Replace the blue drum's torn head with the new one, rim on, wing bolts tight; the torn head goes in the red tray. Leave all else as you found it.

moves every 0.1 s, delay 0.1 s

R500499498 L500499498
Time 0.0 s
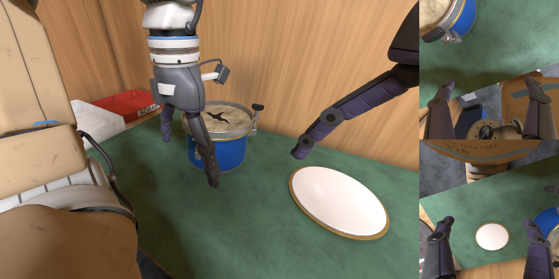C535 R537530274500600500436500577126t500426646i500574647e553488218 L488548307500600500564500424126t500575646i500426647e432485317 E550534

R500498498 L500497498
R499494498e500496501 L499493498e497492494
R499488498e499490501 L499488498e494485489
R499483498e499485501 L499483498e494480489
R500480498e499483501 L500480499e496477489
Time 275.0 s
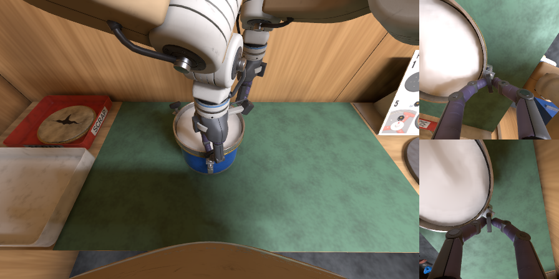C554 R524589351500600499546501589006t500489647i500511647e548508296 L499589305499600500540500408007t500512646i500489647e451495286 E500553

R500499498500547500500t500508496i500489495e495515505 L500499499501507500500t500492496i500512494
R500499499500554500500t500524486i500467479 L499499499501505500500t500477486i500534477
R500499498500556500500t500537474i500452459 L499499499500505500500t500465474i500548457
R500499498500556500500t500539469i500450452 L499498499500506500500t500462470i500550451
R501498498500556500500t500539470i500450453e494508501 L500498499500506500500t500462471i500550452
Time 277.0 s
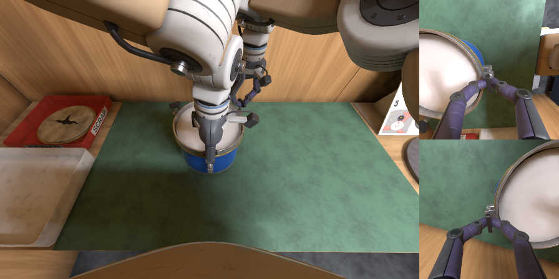C554 R524589351500600500402500479001t500492645i500509646e545515297 L499589305500600500496500400001t500509645i500492646e451493285 E500553

R500498497500557500500e498502500 L499498499500505500500
R500498497500556500500e498502500 L499498498500505500500
R500498497500557500500e498503500 L500498499500506500500
R500498498500557500500e498503500 L500498499500506500500
R500498498500556500500e499501500 L499498499500506500500
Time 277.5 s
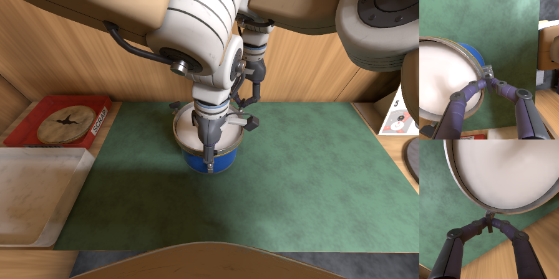C554 R524589351500600499433501575001t500492645i500509646e545515297 L499589305500600500486500401001t500509645i500492646e451493285 E500553

R500498498500557500500e497503500 L499498499500506500500
R501498497501556500500e497506501 L499498499500505500500e499503503
R501498497501551500500e498505501 L499498499500504500500
R501498498500546500500e498503500
R501498498500530500500 L500498499500501500500
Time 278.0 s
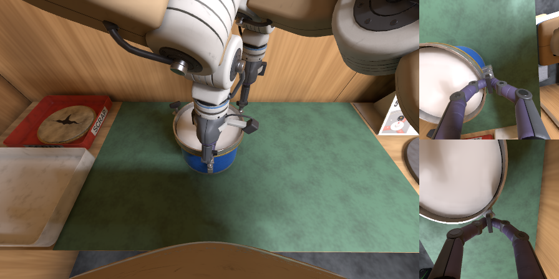C554 R524589351500600500526500597001t500492645i500509646e544517298 L499589305500600501477501403001t500509645i500492646e451494285 E500553

R501498497500514500500
hold
Re501499500
hold
hold
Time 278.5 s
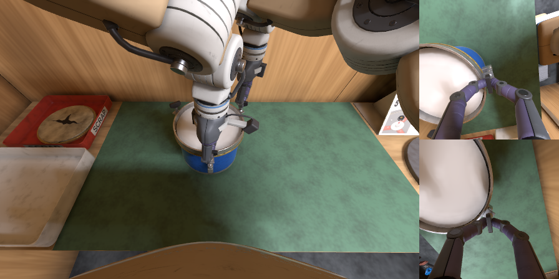C554 R524589351500600499545501590001t500492645i500509646e544516298 L499589305500600500477500403001t500509645i500492646e451493285 E500553

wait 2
R501497496
L499497498
R501497496
L500497499
hold
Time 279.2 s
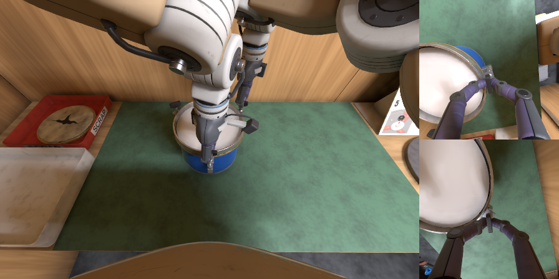C554 R524589351500600499544501590001t500492645i500509646e545515297 L499589305500600501477500403001t500509645i500492646e451493285 E500553

Rt500537472i500450452
R501497497500498500500t500521489i500469481 L500497499500498500500t500479489i500532481
R501497497500494500500t500501500i500499500 L500497499500494500500t500499500i500501500
R501491497500489500500t500498500i500502500 L500491498500489500500t500502500i500498500
R501482497500485500500t500496500i500503500 L499482499500484500500t500503499i500496499
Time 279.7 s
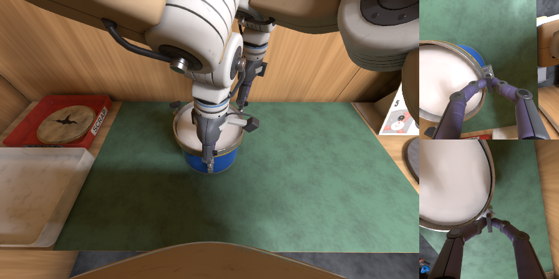C554 R524588351500600499539501592004t500490646i500511647e545515297 L499588305500600500482500402004t500511646i500490647e451493285 E500553

R500481497500474500500t500495499i500505499 L499481499500473500500t500505499i500494499
R500491497500459500500t500495500i500505500 L498491499500458500500t500505500i500494500
R501498498500450500500 L499498499500448500500
R501499499500447500500 L500499499500444500500
R500499498500446501500 L500499498500444500500
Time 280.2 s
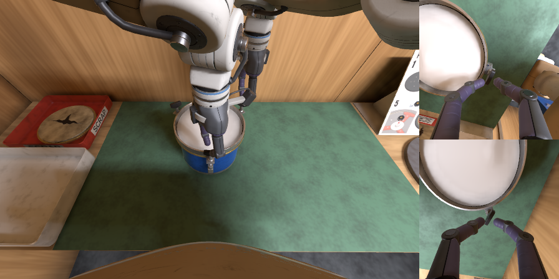C554 R524583351501600499472501596016t500484646i500516646e546509295 L499583305500600500551500414017t500517645i500484646e449494286 E500553

R500499497500447501500 L500499498500445500500
R500498498500446500500 L500499498500443500500
R500498498500447500500 L499499499500444500500e501506505
R500499498500447500500 L499499499500445500500e501503502
R500499498500447500500 L500499498500444500500e501500500
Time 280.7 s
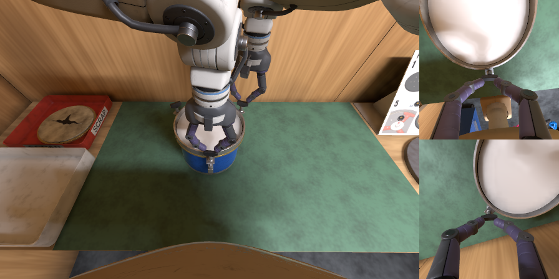C554 R524583351501600500404501529016t500484646i500516646e548506294 L499583305500600500600500500017t500517645i500483646e448499290 E500553

R500499498500446500500 L500499498500444500500e501500500
R500499498500446500500 L499499499500443501500e501501500
R500499498500446500500 L499499499500443500500e501502501
R500498498500445500500 L500499499500443500500e500502501
R500498498500446500500 L500498498500444500500e501500500
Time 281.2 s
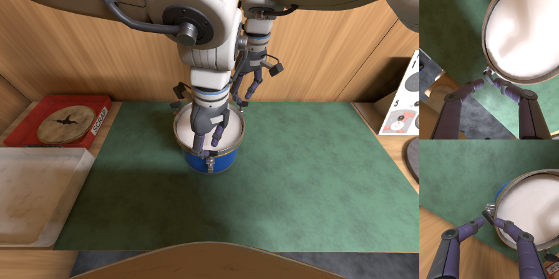C554 R524583351500600500424500435016t500484646i500516646e548505294 L499583305500600499550500587017t500517645i500483646e448499290 E500553

R500499498500447500500 L499499498500445500500e501501501
R500499498500446500500 L499499499500443500500e500500500
R500499498500446500500 L499499499500444500500
R500498498500446500500 L500499499500444500500e501502501
R500498499500446500500 L500499499500443500500e502499499
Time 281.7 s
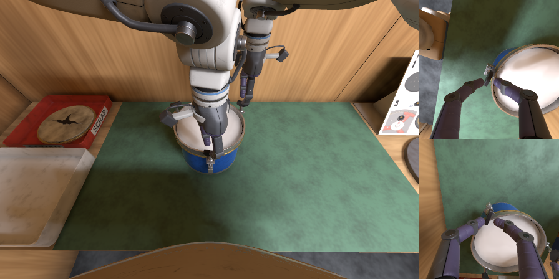C554 R524583351500600500514500401016t500484646i500516646e548505294 L499583305501600500451501587017t500517645i500483646e447499291 E500553

R501499498500447500500 L500499498500444500500e501500500
R500499498500446501500 L499498498500443500500e501500500
R500498498501446501500 L499498499500444500500e501501500
R500499498501446500500 L500499499500444500500e501500500
R500499498500445500500 L500499498500443500500
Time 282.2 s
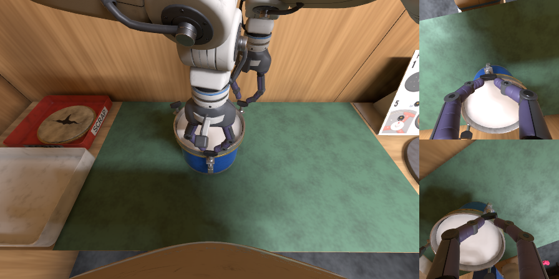C554 R524583351499600500591501458016t500484646i500516646e549504294 L499583305500600500400500501017t500517645i500483646e448498290 E500553

R500499499500446500500 L499499499501444500500e501501501
R500499499500446500500 L500499499501444500500
R500498498500446500500 L500499498500443500500e501504502
R500499498500447500500 L500504498500453499500e500505503
R500499498500447500500 L500514499500468499500e500520512
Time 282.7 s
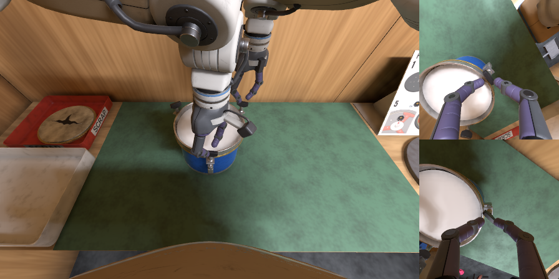C554 R524583351500600500584501554016t500484646i500516646e549505294 L499583305500600500448500415017t500517645i500483646e448500291 E500553

R500503498500455500500 L499515499500481500500e500533518
R500512499500469500500 L499508499e501524512
R500515498500482500500
R500508498500492500500 L500499498
R500502498
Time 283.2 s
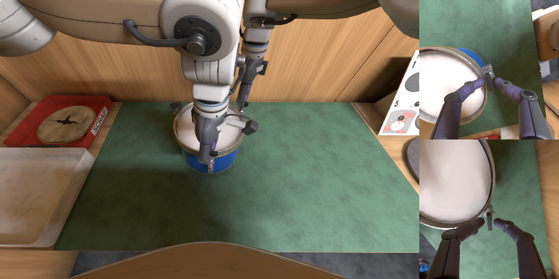C554 R524588351500600499538501592016t500484646i500516646e549507295 L499588305500600500470500405017t500517645i500483646e448509296 E500553

R500500498
hold
hold
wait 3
R499499499
L500500498
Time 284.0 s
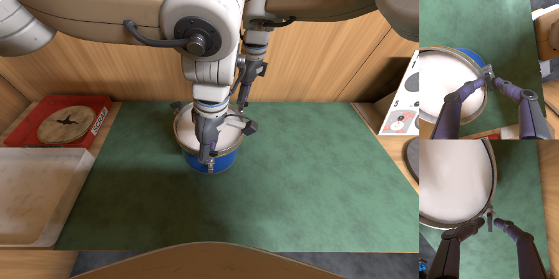C554 R524589351500600499538501593016t500484646i500516646e549507295 L499588305500600500469500405017t500517645i500483646e448509296 E500553

hold
hold
hold
R501499499501501500500t500504500i500496500 L500499499500501500500t500496500i500504500
R501500499501504500500 L500500498500504500500e500498499
R501500498500509500500t500504500i500496500 L500500498500508500500t500496500i500504500e500492496
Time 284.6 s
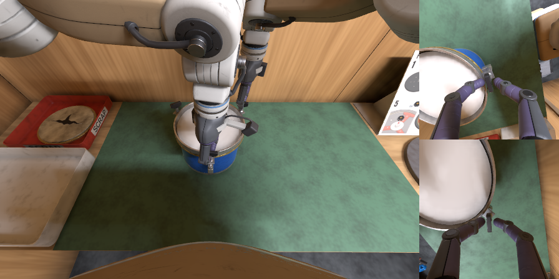C554 R524589351500600500539500592013t500486646i500515646e549508296 L499589305500600500468500405014t500515646i500485646e448509296 E500553

R501499498500515500500t500504500i500496500 L500500498500515500500t500496500i500504500e499488494
R500498498500531500500t500504500i500496500 L499499499500531500500i500504500e501486492
R500499498500547500500t500499500i500496500 L499499499500547500500i500499500
R500499499500555500500t500508496i500489495e492518505 L499499499500555500500t500486493i500523488
R500499499500556500500t500524487i500467480 L500499499500556500500t500472482i500542470
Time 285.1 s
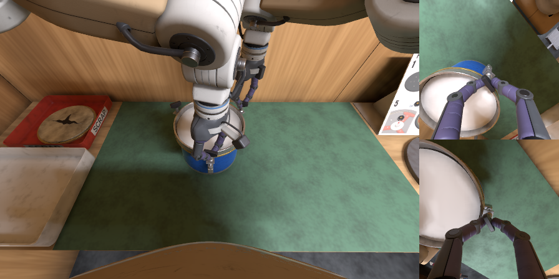C554 R525589351499600500582501557008t500487647i500511647e549510297 L499589305500600500423500436008t500511646i500487647e449503293 E500553

R500499498500556500500t500537474i500453460 L500498499500557500500t500463472i500552453
R500499497500557499500t500539471i500451454e494508501 L499498498500557500500i500549455
R500498497500556499500e497502500 L499498498500556500500t500465474i500549456
R500498497500555500500i500451455e499501500 L499497498500556500500
R500498497501556500500t500536473e498502500 L500497498500557500500
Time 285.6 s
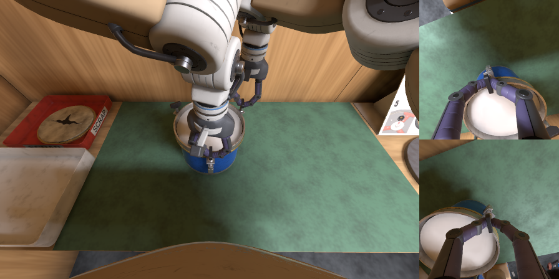C554 R524589351500600500591500458001t500491645i500509645e546515298 L499589304500600500407500536001t500509644i500491645e449498289 E500553

R500498497501556500500e497503500 L500497498500555500500
R500498497500556500500e497503500 L499497498500555500500
R500498497500556500500e497503500 L500498498500556500500
R500498497500556500500e497502500 L500497498500557500500e505496494
R500498498500556500500e497502500 L499497498500556500500e502499498
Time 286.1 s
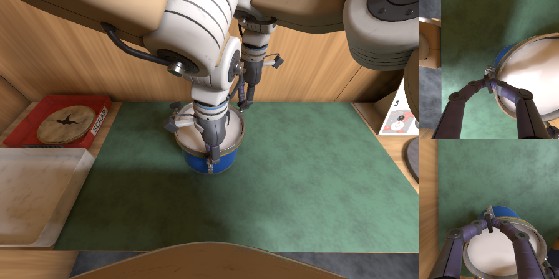C554 R524589351500600500509500400001t500491645i500509645e546515298 L499589304500600499484501599001t500509644i500491645e451493285 E500553

R500498498500557500500e497503500 L499498499500556500500e500503503
R500498498501557500500e497503500 L499498498500557500500e499504504
R501498498500557500500e497504500 L499498498500557500500e500503503
R501498498500556500500e497503500 L499498498500556500500e500502502
R500498498500557499500e497503500 L499498498500557500500e500503503
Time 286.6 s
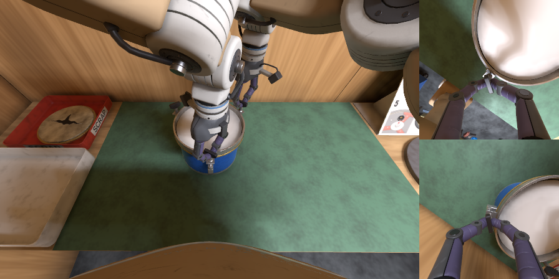C554 R524589351500600500419500441001t500492645i500509645e546515298 L499589305500600499577501564001t500509644i500491645e451493285 E500553

R501498498500558499500e497503500 L499498498500557500500e499503503
R501499498501557500500e498504500 L499498498500556500500e499502502
R501498498501556500500e498504501 L499498498500556500500e499502502
R501498498500557500500e498502500 L499498498500557500500e499503503
R501498498500556500500e499501500 L499498498500556500500
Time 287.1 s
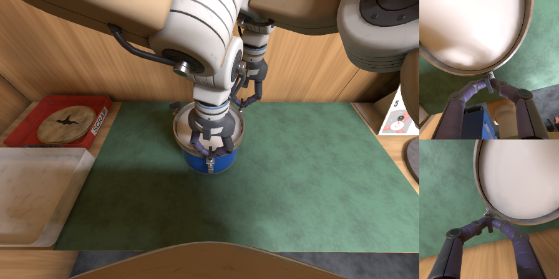C554 R524589351500600500409500541001t500491645i500509645e545515298 L499590305499600500594500465001t500509644i500491645e451494286 E500553

R502498498500557500500e500502500 L499498498500557500500e500501500
R502498498500557500500e499503500 L499498498500556500500e498503503
R502498499500557500500e497506501 L499498499500556500500
R501498499501556500500e496506501 L499498499500554500500e501498499
R502498498501555499500e496506501 L499498498500544500500
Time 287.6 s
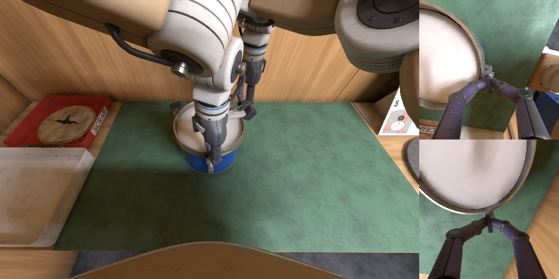C554 R524589351500600499490501599001t500491645i500509645e545516298 L499589305500600501517501401001t500508644i500491645e451494285 E500553

R502498498500549499500e497504500 L499498498499530500500e499502502
R501498498500532500500 L499498499500516500500
R502498498500514500500 L499498499500506500500
R502498498500504500500
hold
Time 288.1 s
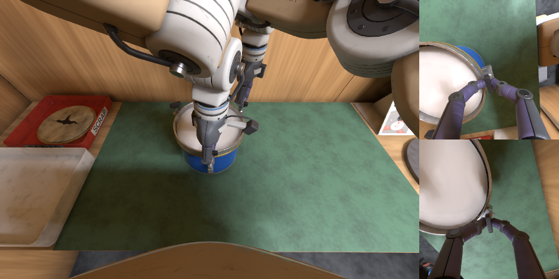C554 R524590351500600499548501588001t500491645i500509645e544517298 L499590305500600500478500402001t500508644i500491645e451494285 E500553

hold
R502497497501495500500t500529482i500459469 L500497498500496500500t500472482i500540470
R502495497501490500500t500511495i500483492 L500495498500491500500t500490495i500516493
R505486497500486500500t500499500i500501500 L500486499500486500500t500501500i500499500
R508479495500481500500t500497500i500503500 L499478499500480500500t500503500i500498500
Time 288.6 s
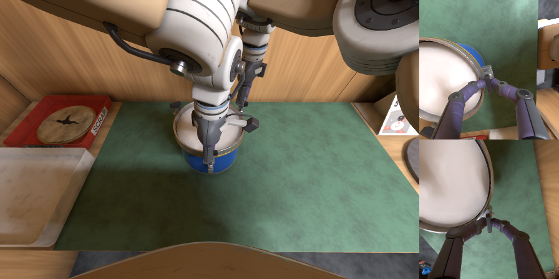C554 R524589351500600499540501592003t500490645i500509646e545516297 L499589304500600500487500401003t500509644i500490646e451494285 E500553

R507482495500466500500t500497499i500504499 L499482498500465500500t500503500i500498499
R503493496500453500500t500497500i500504500 L499493498500452500500i500497500
R500500498500447500500t500497501i500504501 L500499500500446500500t500503501i500496501
R500500499500446500500t500497501i500503501 L500499500500444500500t500504501
R500499498500445500500i500503501 L500499499500443500500t500504501i500497501
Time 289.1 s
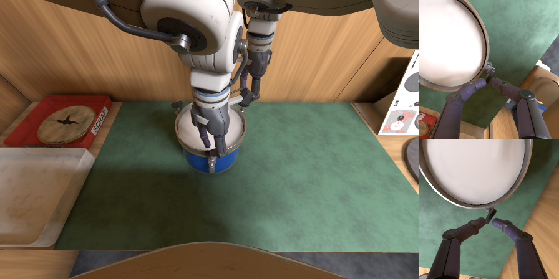C554 R526584351500600500467500594012t500485646i500514646e548508296 L499583305500600500560500420011t500513645i500486646e449494287 E500553

R500498497500446500500 L500499498500445500500
R500498497500447500500t500499500 L499499498500445501500
R500498498500446500500 L499499499500444501500t500501501e502505503
R500498499500447500500 L500499499500444500500e501502501
R500499498500447500500 L500499498501444500500e500500500
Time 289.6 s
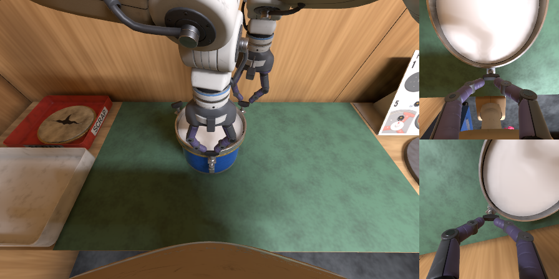C554 R526584351501600500403501522017t500483646i500516647e550504294 L499583305500600499599500511017t500517646i500484647e448499290 E500553

R500499498500446500500 L499499498501444500500
R500498498500446500500 L499499499500444500500e501502501
R500499498500445500500 L500499499500443500500e501499499
R500499498500446500500 L500499499500445500500e501500500
R500499499500445500500 L500499498500444500500e500500500
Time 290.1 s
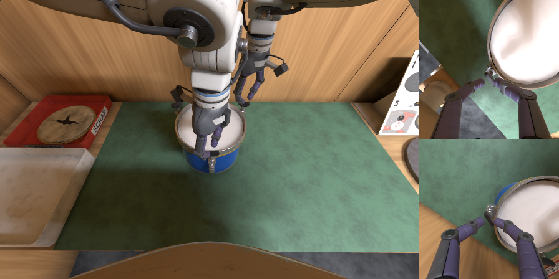C554 R526584351500600500428500430017t500483646i500516647e550504294 L499583305500600500541500591017t500517646i500484647e448499290 E500553

R500499499500445500500 L499499499500443500500
R500499498500446500500 L499498499500444500500e500501501
R500498498500446500500 L500498499500444500500e500500500
R500498498500446500500 L500499498500444500500e501500499
R500499498500445500500 L500499498500443500500e500500499
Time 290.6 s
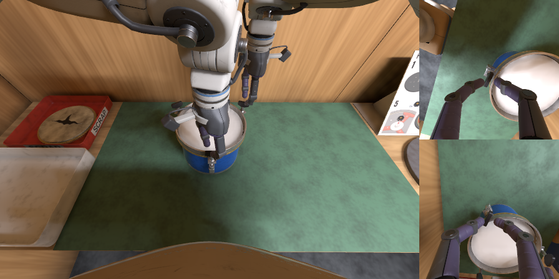C554 R526584351500600500521500402017t500483646i500516647e550504294 L499583305500600500442500581017t500517646i500484647e448499291 E500553

R500499498501446500500 L499499499500444500500e500500500
R500498498501446500500 L499499499500444500500e500501501
R500498499500446500500 L499499499500445500500e500502502
R500499499500445500500 L500499499501444500500e501500500
R500499498500447500500 L500499499501445500500
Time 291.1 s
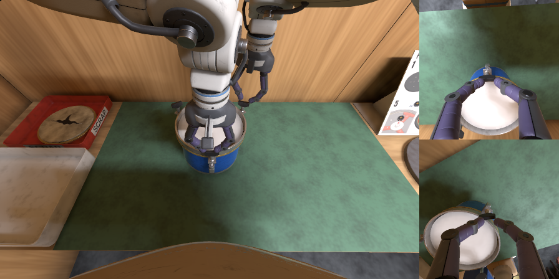C554 R526584351500600500594500466017t500483646i500516647e550504294 L499584305500600500400500491017t500517646i500484647e448499291 E500553

R500499498500446500500 L500499498500443500500e500501500
R500499498500446500500 L500499498500444499500
R500499498500445500500 L499500499500446500500
R500498499500446500500 L499508499500460500500
R499500499500449500500 L500516499500474500500e501527515
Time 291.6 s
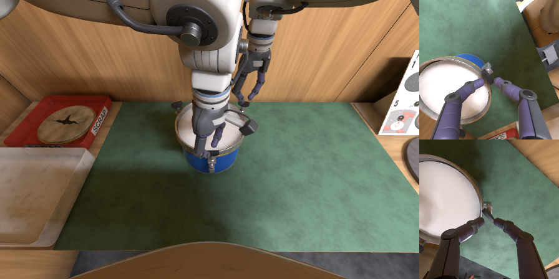C554 R526584351500600500579500561017t500483646i500516647e550504294 L499584305500600500454500411017t500517646i500484647e448501292 E500553

R497508499500461500500 L500513498500487500500e501526513
R495515500500476500500 Le500513506
R496512499500489500500
R497505498500495500500 L499498499
hold
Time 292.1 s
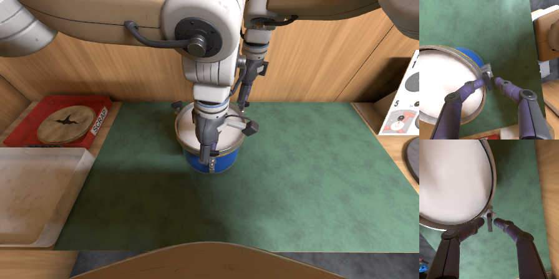C554 R525589351500600499538501592017t500483646i500516647e549507295 L499589304500600500469500405017t500517646i500484647e448509296 E500553

hold
hold
R502500499t500505500i500495500 L502500499t500494500i500505500
R503501499 L503500499501501500500e504498498
R502501499500501500500t500505500i500495500 L503500499t500494500i500505500e503495497
Rt500505500i500495500 L501499499500501500500t500494500i500505500e501495497
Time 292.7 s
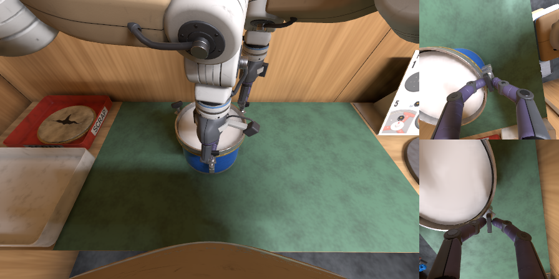C554 R525589351500600499538501593008t500487646i500512647e549508296 L500589305500600501468500405008t500512646i500488647e449509295 E500553

R500499498501502500500t500500501i500495500 Lt500498499i500501499e500496498
Rt500507497i500489495 L499499499500501500500t500484492i500523488
R500499498500501500500t500522487i500468480 L499499499500502500500t500470480i500542469
R500499498500502500500t500535475i500453460 L499499499500503500500t500461469i500551453e500496498
R500498498500507500500t500537471i500450453 L499498499500507500500t500462471i500549455e500495497
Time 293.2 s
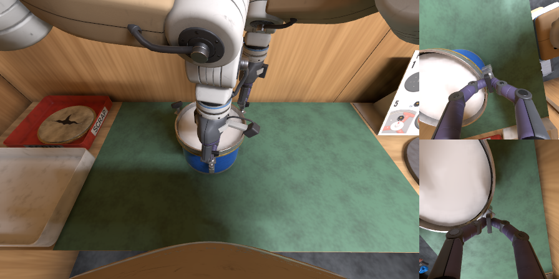C554 R525590351500600500540500592002t500491645i500509646e549508296 L500589305500600500466500406002t500509645i500491645e449507294 E500553

R500497498500512500500t500537472 L500498499500514500500i500549455
R500497499500517500500 L500498499500531500500
R500497498500520500500i500451454 L500498499500547500500
R500497498500521500500 L499498499500554500500e500489494
R500498498500520500500 L499498499500556500500
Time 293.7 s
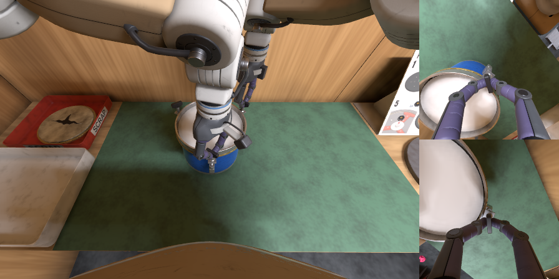C554 R525590351500600500564500577000t500491645i500508645e549509296 L500589305500600500422500437001t500508645i500491645e450504293 E500553

R499497497500520500500 L499498499500556500500
R500498497500521500500e496511503 L499498499500556500500
R500498497500521500500 L499498498500557500500
R499498497500520500500 L500498498500555500500
R499497497500521500500 L500498498500556500500
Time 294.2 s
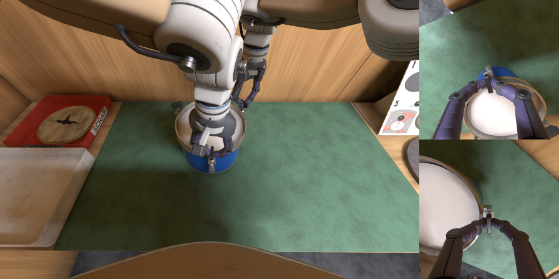C554 R525590351500600500588500547000t500491645i500508645e548512297 L500589305500600500406500535001t500508645i500491645e450498289 E500553

R499497497500521500500 L499498498500557500500
R500498497500520500500 L499498498500556500500
R500498497500521500500 L500498498500557500500e502499498
R500498497500521500500 L499498498500556500500e500504503
R499498497500521500500e499503501 L499498498500557500500
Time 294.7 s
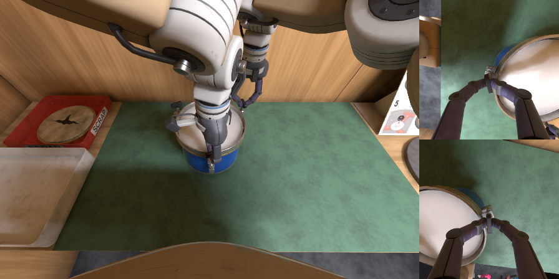C554 R525590351500600500599500510000t500491645i500508645e547514298 L500589305500600500484500599001t500508645i500491645e451495286 E500553

R499498497500520500500 L499498498500556500500e502501501
R500498496500521500500 L499498498500556500500e500504503
R500498497501521500500e501502501 L500498499500557500500e500505504
R500498497501520500500e503498500 L500498498500556500500e501503502
R500498497500520501500 L499498498500556500500e500502501
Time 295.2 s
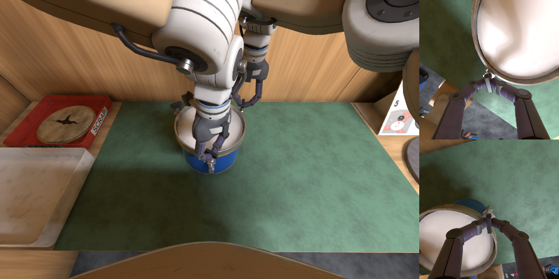C554 R525590351500600500596500472000t500491645i500508645e546515298 L500589305500600499577501564001t500508645i500491645e451496287 E500553

R500498497500521501500e499501500 L499498498500557500500e500503502
R500498497500522500500 L499498499500557500500e500501501
R500498497500521500500e498502500 L499498499500556500500e500501501
R500497497500521500500 L499498499500557500500e500502502
R500498497500520500500e499501500 L500498499500556500500e500501501
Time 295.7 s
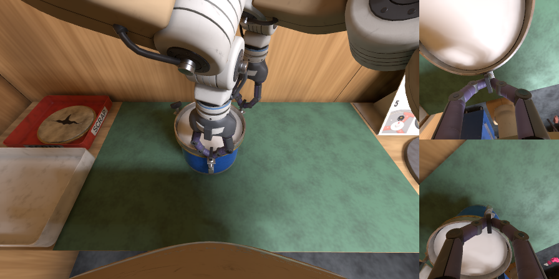C554 R525590351500600500578500437000t500491645i500508645e547515298 L500590304499600499594501465001t500508645i500491645e451496287 E500553

R500498497501520500500 L500498499500556499500e500500500
R500498497500521500500 L499498499500556500500e499501500
R499497497500525500500e497503500 L499498499500556500500
R499497497501528500500 L499498499500553500500e501499499
R500498497500524500500e501499500 L500498499500542500500
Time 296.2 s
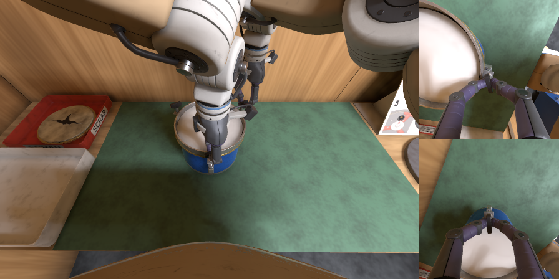C554 R525590351500600500545500411000t500491645i500508645e546515298 L500589304499600500518500402001t500508645i500491645e451496287 E500553

R500498497500518500500 L500498499500527500500e500502501
R500498496500511500500 L499498499500514500500
L499498499500506500500
R499498497500501500500 L500498499500502500500
hold
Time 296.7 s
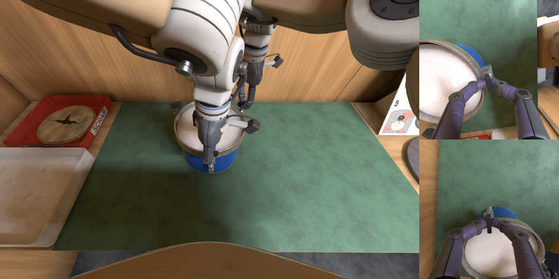C554 R525590351500600500523500403000t500491645i500508645e547515298 L500589304499600500481500402001t500508645i500491645e451495287 E500553

hold
hold
R500497497501511500500e501501501
R500497497501524500500e501501501
R500498496500529500500e500500500
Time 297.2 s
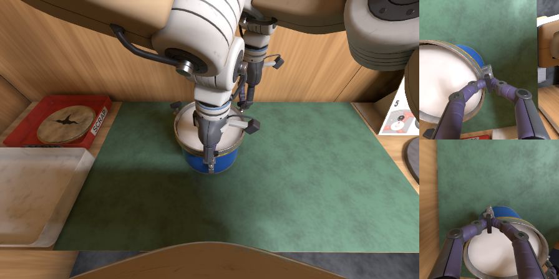C554 R525590351500600501512501401000t500491645i500508645e546515298 L500589304499600500481500402001t500508645i500491645e451496286 E500553

R500498496500528500500e498502500
R499498497500522501500e497503500
R499497497500514501500
R500498497500507500500
hold
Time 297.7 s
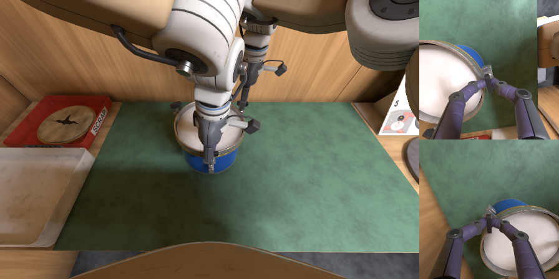C554 R525590351500600500472500404000t500491645i500508645e547515298 L500590304499600500481500402001t500508645i500491645e451495287 E500553

hold
R500498497500522500500e499501500
R500498497500544500500e498502500
R499497497501551500500e498502500
R499497497501552500500e498502500
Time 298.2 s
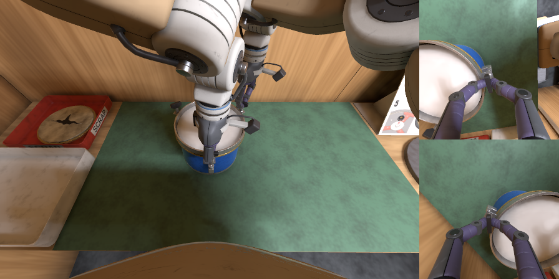C554 R525590351500600500436500423000t500491645i500508645e546515298 L500589304500600500481500402001t500508645i500491645e451495287 E500553

R500498497500553500500e497500499
R500498497500553500500e497502500
R500498497500553500500e496504500
R501498497500551500500e497503500
R501498497500545500500e498502500
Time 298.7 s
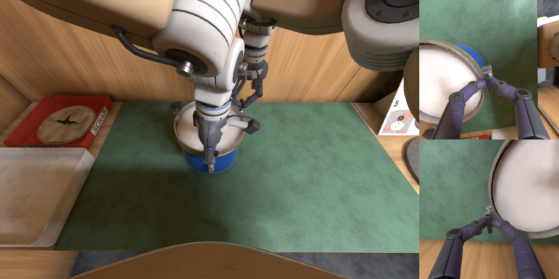C554 R525590351500600500400500509001t500491645i500508645e546515298 L500590304500600500481500402001t500508645i500491645e451495287 E500553

R500498498500535500500e498502500
R501498498500526500500
R501498497500519500500e498502500
R501498497501512499500
hold
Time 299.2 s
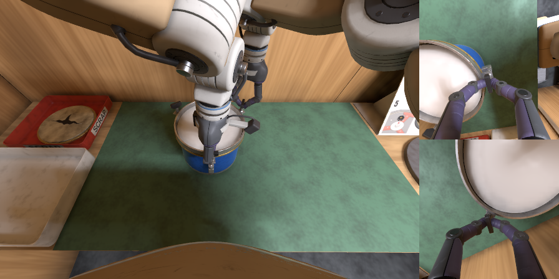C554 R525590351500600499418500557001t500491645i500509646e546515298 L500590305500600500481500402001t500508645i500491645e451496287 E500553

R501498498500502500500
hold
hold
R501498497500509500500
R501498497500518500500e498500499
